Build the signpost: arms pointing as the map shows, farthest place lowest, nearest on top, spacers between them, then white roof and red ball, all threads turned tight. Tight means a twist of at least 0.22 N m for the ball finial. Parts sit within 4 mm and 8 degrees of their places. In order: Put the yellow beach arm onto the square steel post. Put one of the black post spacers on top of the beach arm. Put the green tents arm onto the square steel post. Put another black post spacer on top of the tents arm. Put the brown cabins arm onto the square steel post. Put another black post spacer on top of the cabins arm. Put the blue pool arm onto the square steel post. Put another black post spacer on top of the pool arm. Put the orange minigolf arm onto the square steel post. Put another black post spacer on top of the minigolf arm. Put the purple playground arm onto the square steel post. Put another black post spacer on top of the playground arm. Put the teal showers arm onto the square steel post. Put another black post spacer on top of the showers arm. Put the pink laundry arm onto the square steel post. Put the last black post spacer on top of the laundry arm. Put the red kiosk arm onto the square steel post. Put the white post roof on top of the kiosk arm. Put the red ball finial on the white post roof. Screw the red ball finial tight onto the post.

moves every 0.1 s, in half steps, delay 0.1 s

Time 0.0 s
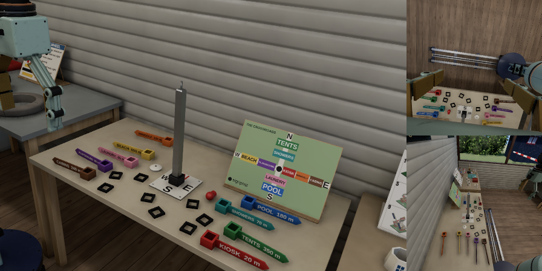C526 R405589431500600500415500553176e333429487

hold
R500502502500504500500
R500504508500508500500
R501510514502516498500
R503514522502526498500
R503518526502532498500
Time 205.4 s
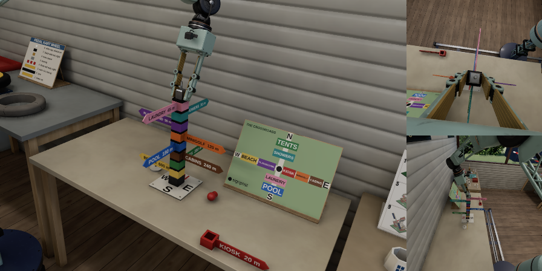C526 R489606551480593468415500553046e402475557

hold
R500504500500500500519
hold
hold
hold
hold
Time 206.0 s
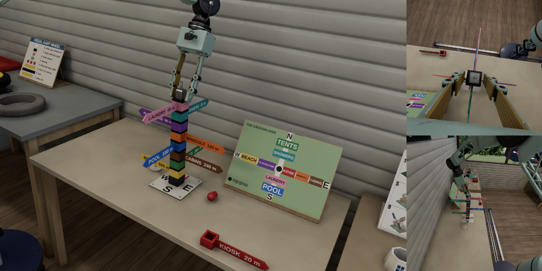C526 R489606551480592468415500553066e403476557

hold
R500492500
R500478500502500498500
R493460486504500498500
R480444463508500498500
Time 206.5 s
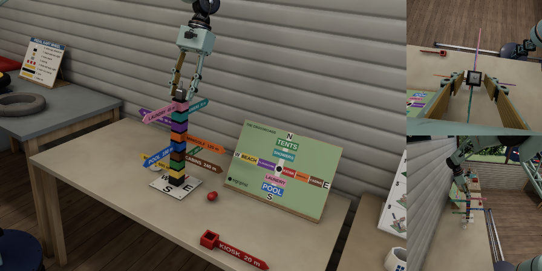C526 R489603550481593469415500553066e400472556

R477446439512500497500
R480460421512500497500
R494490414512500499500
R514522415510500499500
R532548418506500498500
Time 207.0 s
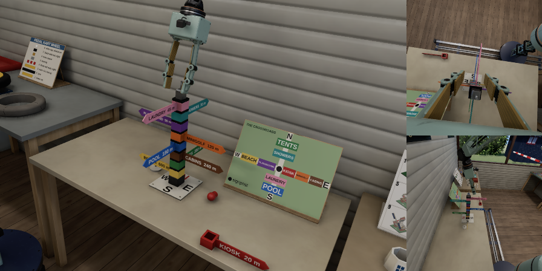C526 R486594532484596478415498553066e394463540

R542564428502500498500
R545572436502498498500
R545578440
R547580442500500496500
R549582446
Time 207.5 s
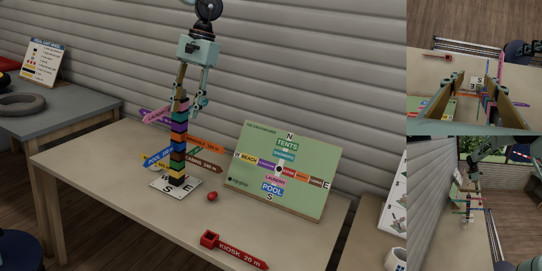C526 R497613513483597482415495552066e407478529

R547584448498498494500
R545586450
R543586450
R543586448
R543590450498498494500
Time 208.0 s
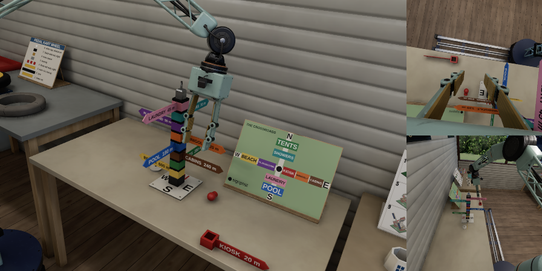C526 R509635499484597483415496552066e419499520

R540588452
R538588452
R538592452498498494500
R538592452
R536592452
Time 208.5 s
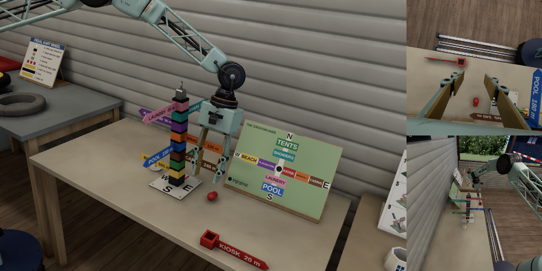C526 R519659485486597483414497551066e429523512

R534594456498498494500
R532594456
R528586461
R521576471498500494500
R513558481
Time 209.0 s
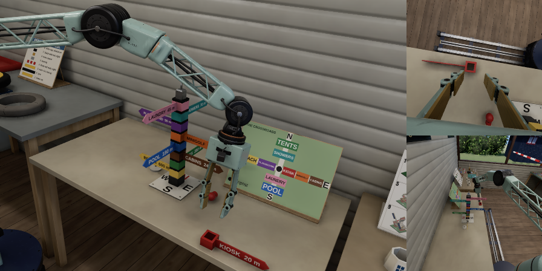C526 R527683473486598483414497551066e434549505

R508538490498498494500
R504520496
R500508500
hold
hold
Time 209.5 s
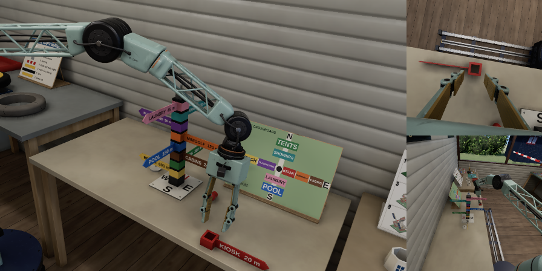C526 R528690471489598482414500551066e435552504

hold
R500514500
R498530498
R496546496
R496550496
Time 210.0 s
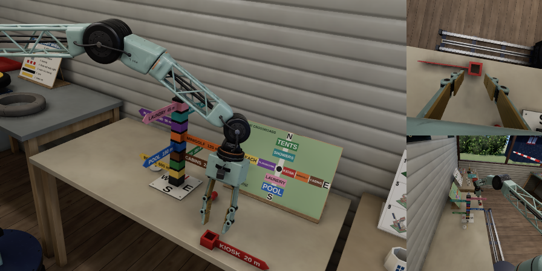C526 R528695471489598482414500551066e435556504

R498542496
R500530498
R500512498
hold
R500500500
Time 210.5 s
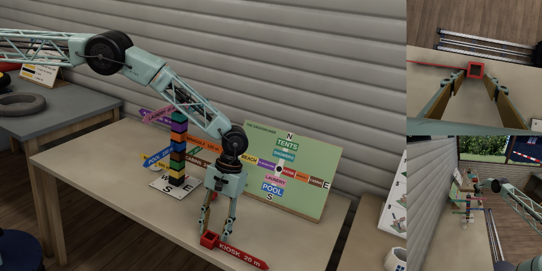C526 R527703470489598482414500551066e436561503

R502500500500500500468
hold
R500500500
hold
hold
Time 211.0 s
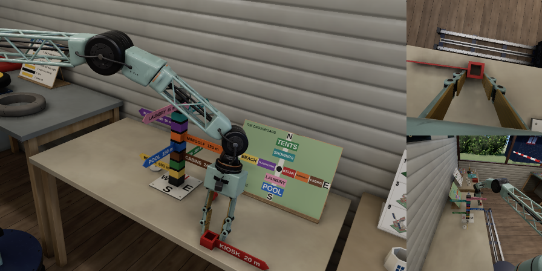C526 R528703470489598482414500551047e436562503

hold
hold
hold
R500484502
R500466506
R497432514
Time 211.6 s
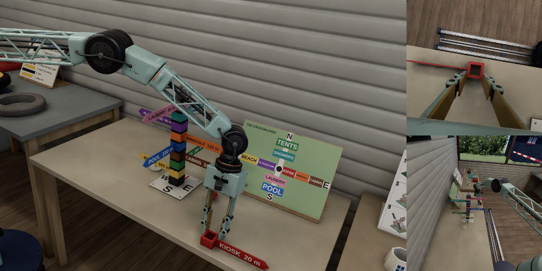C526 R528700471490598482414500550047e435558504

R493408524
R488394533
R486394539
R484396543500502504500
R484396545
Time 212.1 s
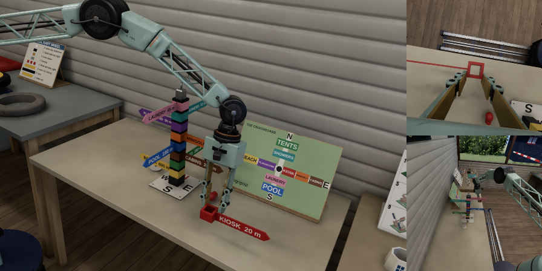C526 R524674480491598482414501551047e431531509

R484396547
R482396547
R480396547
R482398547
R482398547
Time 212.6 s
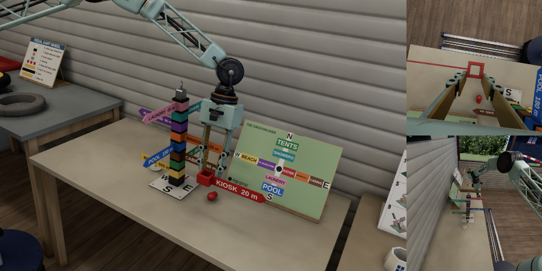C526 R519647492491598482414501551047e424508517

R482398547
R484396547500502502500
R482396547
R481398549
R481398551502502504500
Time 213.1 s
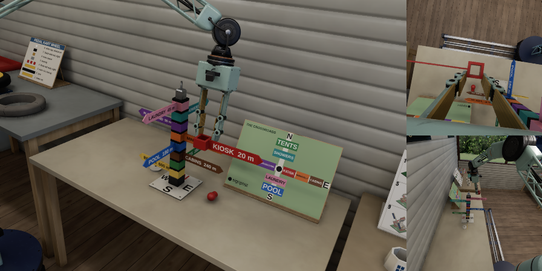C526 R514619505491598482414502551047e414489525

R479400551
R479402553
R477404559
R475410563
R470414569
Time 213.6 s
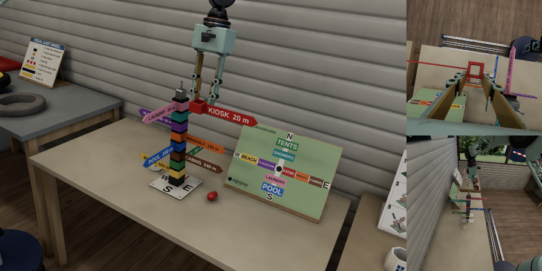C526 R508594520490598482415501552047e404474533

R470420577500502502500
R466430582
R463442588
R461460594
R459476594
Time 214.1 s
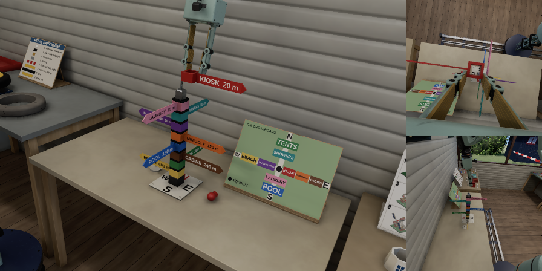C526 R498577542490598482415501553047e394463545

R466500580500502502500
R473522561
R488530533
R495524514
R500512502
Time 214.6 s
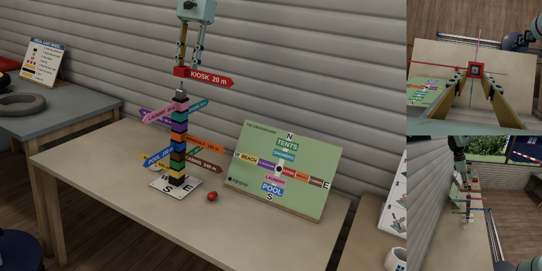C526 R493581556489598482415500553047e391462552

R500504500
hold
hold
R500512500
R500528500
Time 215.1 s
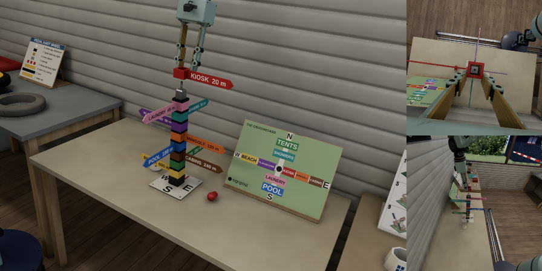C526 R493583556489598483415500553047e392462552

R500544500
R498550500
R500546500
R500536500
R500534500
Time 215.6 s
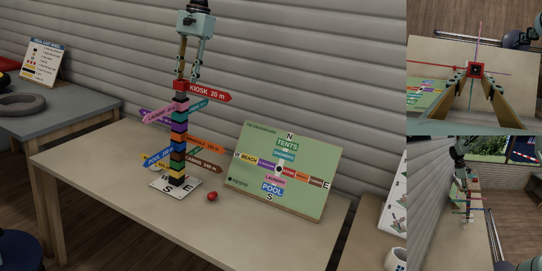C526 R493595556489598482415500553047e395466552

R500538500
R500532500
R500520502
R500506500
R500502500
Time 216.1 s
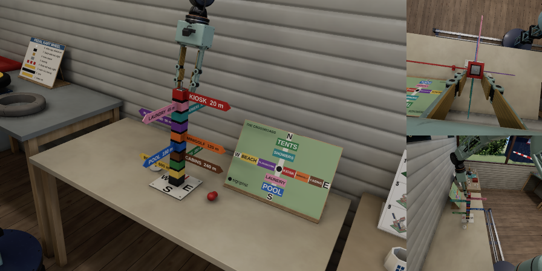C526 R492602556489598483415500553047e397468552

hold
hold
R500502500500500500518
hold
hold
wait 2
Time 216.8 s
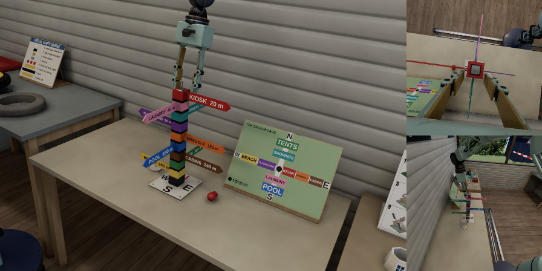C526 R492603556489598483415500553065e397468552

hold
R502494504
R505484512
R507476528
R506476548498502502500
R501490568498504502500
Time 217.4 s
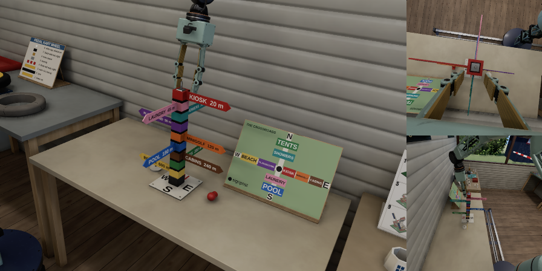C526 R493599560489598483416500554065e397468556

R492518584500504502500
R480544583500504502512
R470564575500504502500
R465576558
R462582540502502502500
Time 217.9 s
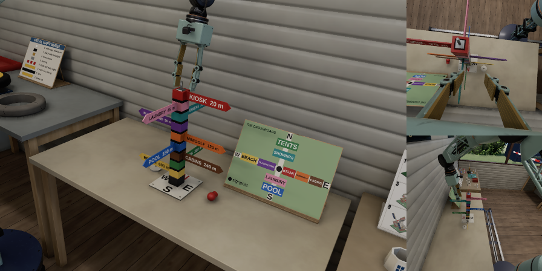C526 R489608581486597481418499557078e399474568

R459590528502504502500
R459594516
R460594506500502500500
R464596500500502502500
R466596498498504502500
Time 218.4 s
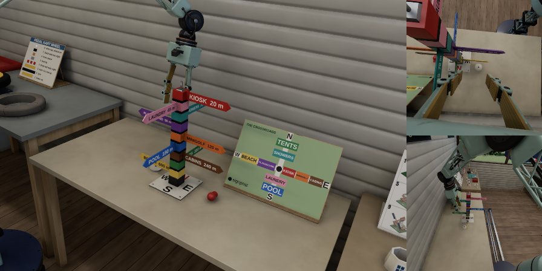C526 R478633586485597481419499559077e402481573

R468596494498504502500
R470598492498504502500
R474600491496502502500
R476600491496504502500
R476598491496504502500
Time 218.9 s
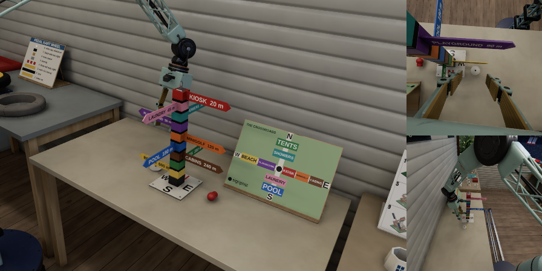C526 R470661584481596478421499561077e410495577

R479600489496504502500
R481598489496504502500
R483590489496504502500
R486574491496502500500
R490556494
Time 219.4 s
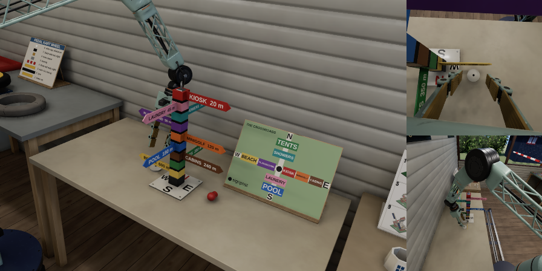C526 R465686581477594474424499565077e418513581

R496534496500500498500
R498518496
hold
hold
hold
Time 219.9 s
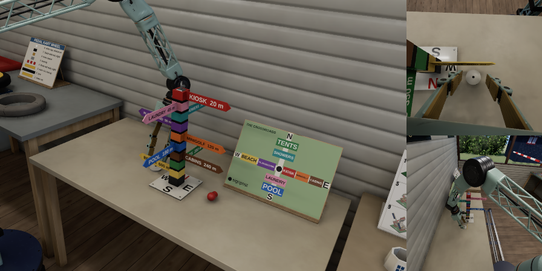C526 R464693580478594474424500565078e420516581

R498512498
R498524496
R498538494
R496544494
R496538496
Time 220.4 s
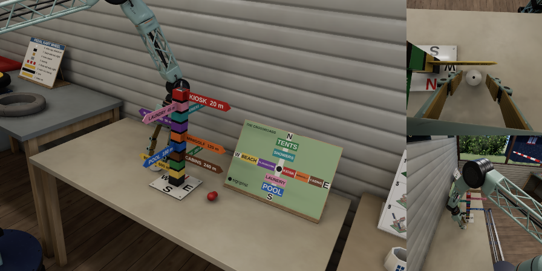C526 R463699579478594474424500565077e422522581

R498522498
R498510498
hold
R500500500
R500498500500500500467
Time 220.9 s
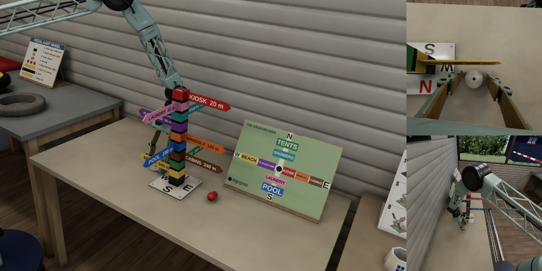C526 R463704579478594474424500565078e422524581

hold
hold
hold
hold
hold
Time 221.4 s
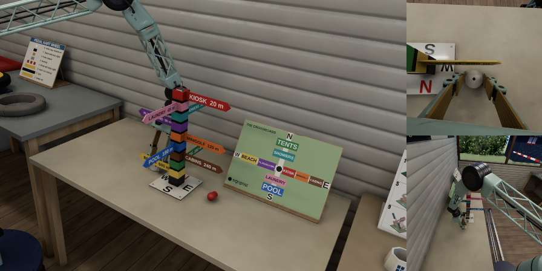C526 R463704579478594474424500565057e422524581

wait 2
R506490506
R513474515
R521446519500498500500
R523424519
R521406513
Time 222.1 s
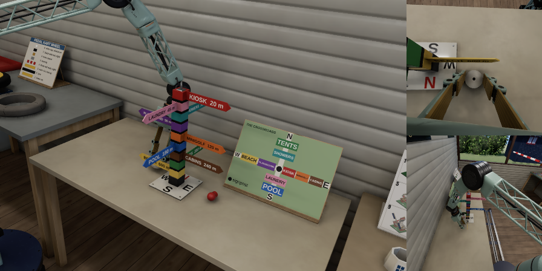C526 R466696582478594474423500564057e420517582

R520400507
R516396501
R512394497
R510396495
R510396495
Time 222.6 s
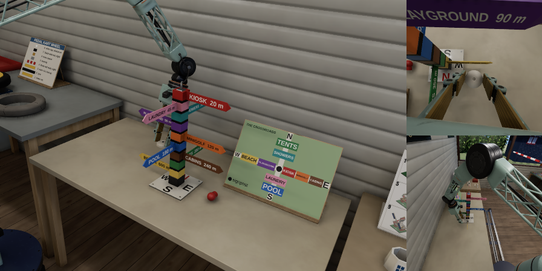C526 R470668583479594474423500564057e412499578

R510396493498498504500
R510396493
R510396495
R508396494
R510396493
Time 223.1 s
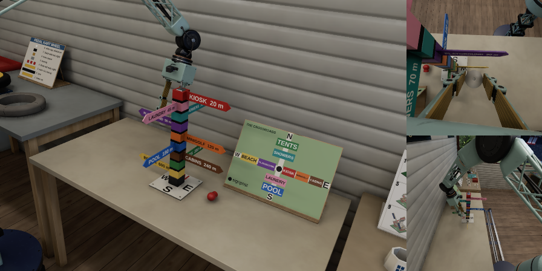C526 R473639581479594474422500563057e404483574

R512396491500498502500
R510396491
R511398489
R513398485498498502500
R515398481
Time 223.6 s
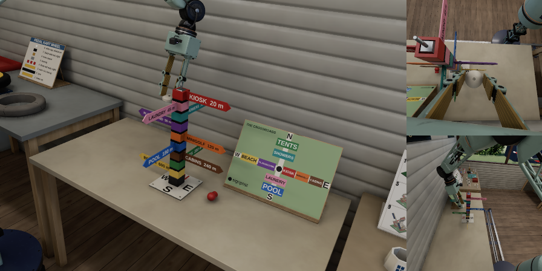C526 R476611578479594474422499562057e396471569

R517398477498498502500
R520404469498496502500
R524412455498496500500
R527422443498494500500
R532446428498492502500
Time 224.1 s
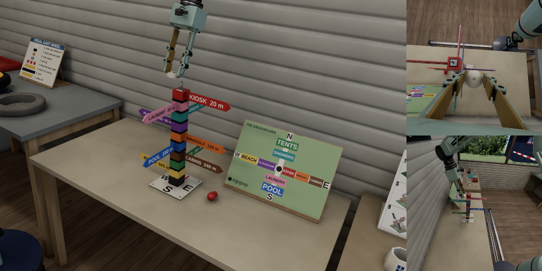C526 R481584569480594473420500559057e391463562

R534470418498490502500
R532502424498492500500
R523522441498494500500
R514528467
R505524486
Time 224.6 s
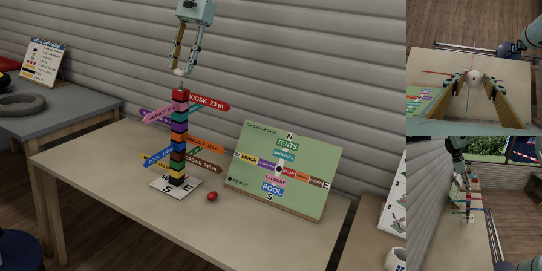C526 R489581551480594473416498554057e395466554

R500514496498498498500
R500504500
hold
hold
R500506500
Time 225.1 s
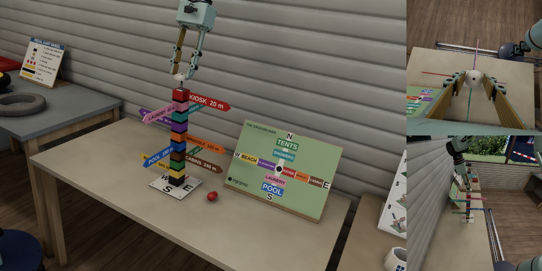C526 R489584550482594472415500553057e395466554

R500510500
R500512502
R500512502
R500512500
R500510500
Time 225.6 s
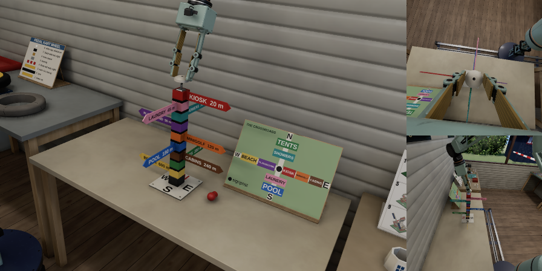C526 R489587550481594472415499553057e396467554

R500504500
hold
hold
R500508500
R500518500
R502524500
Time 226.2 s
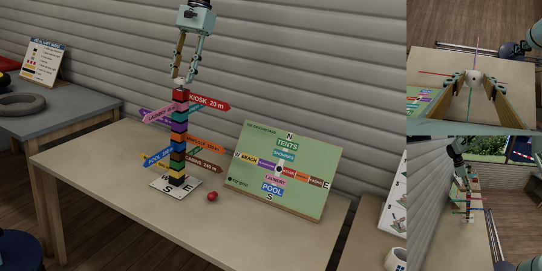C526 R489589550481594472415499553057e396467554

R500522500
R500522500
R500518500
R500510500
hold
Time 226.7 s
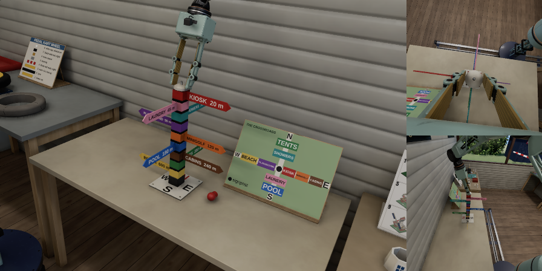C526 R489594550481594471415499553057e398469554

hold
R500502500500500500521
hold
hold
hold
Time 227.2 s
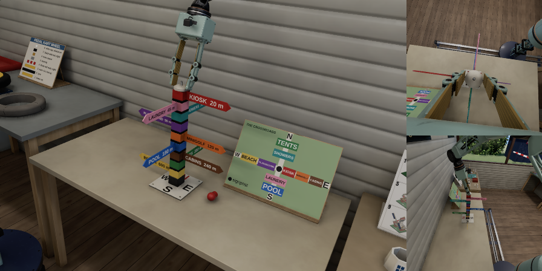C526 R489595550482594471415500553073e398469554

hold
hold
R500492500
R502480502502500498500
R504464496508500494500
R505454484514500491500
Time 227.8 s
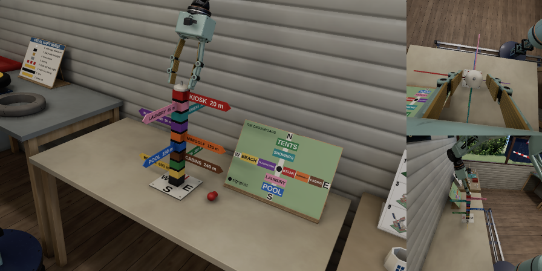C526 R489592551483595473415500553078e396466553

R502460462523500485500
R499480442529502481500
R496502424533502482500
R496522416533500480500
R496536412533500480478
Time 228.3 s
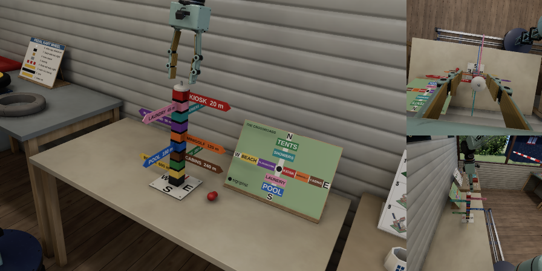C526 R490587537496600495415500553078e384453534

R495544410533500480500
R497554410533502480500
R496564412531502480500
R496570416529500479500
R500576424527500481500
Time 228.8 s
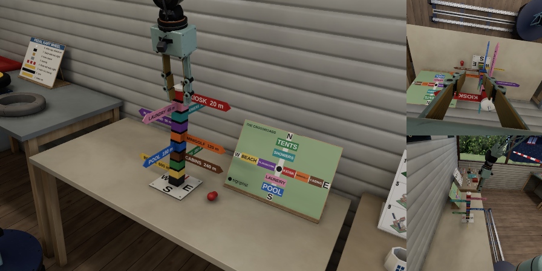C526 R489601513514596524416499554056e382453509

R504582430527502481500
R509590440525502483500
R512596453523500483500
R516600467523500483500
R517602477521502485500
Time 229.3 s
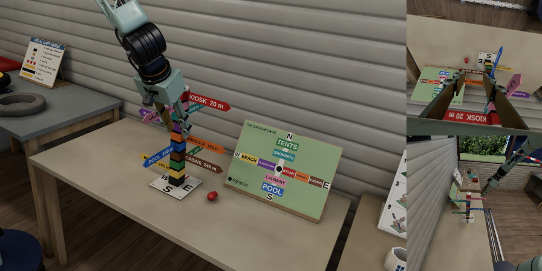C526 R491625498528585545415499553056e392470486

R523606483521502485500
R524606491521502485500
R524606495521502485500
R526602499521502485500
R528602499521502483500
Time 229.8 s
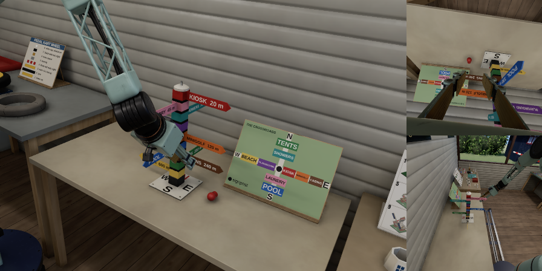C526 R497653494537571560415499553056e406499470

R526600503521502483500
R528598507523502483500
R531594512523504483500
R535592520521504485500
R537586530519504487500
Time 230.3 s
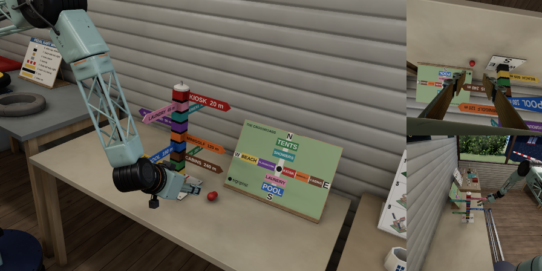C526 R505679495545552572416499553056e416535460

R536570538515504489500
R530550540508502490500
R520530533
R513516521
hold
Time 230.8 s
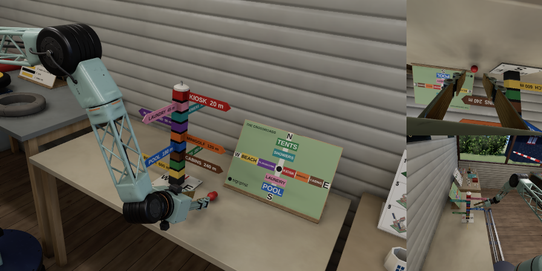C526 R512693503548542577415500553056e422553462

R502502506500502500500
hold
R500500502
R502502504
R507506514
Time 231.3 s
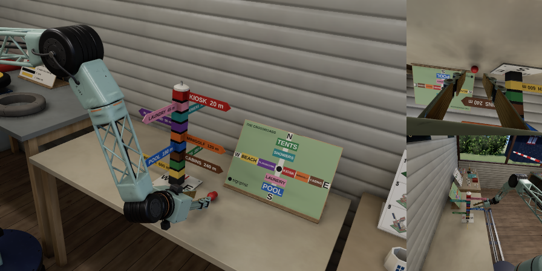C526 R513693504549542576416500554056e422553463

R517514527500502500500
R522520539
R526522543500504500500
R530522546
R530524546
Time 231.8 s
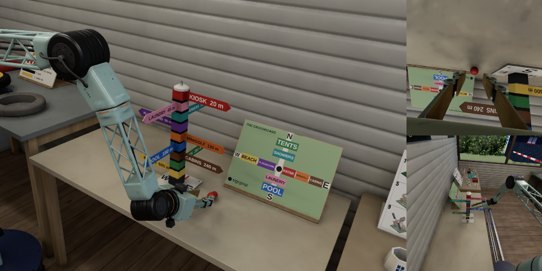C526 R518698513550542576417500555056e426558471

R530526546
R526522541
R520516531
R513512519
R506506508
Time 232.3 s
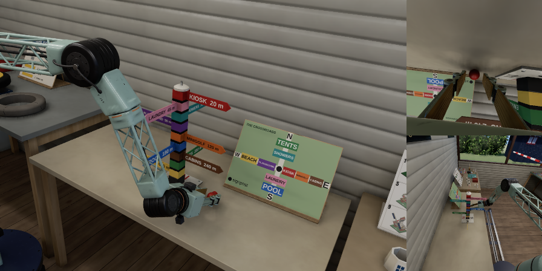C526 R525703524550542576417500555056e429564479

hold
R500498498
R500498498500500500465
R500500500
hold
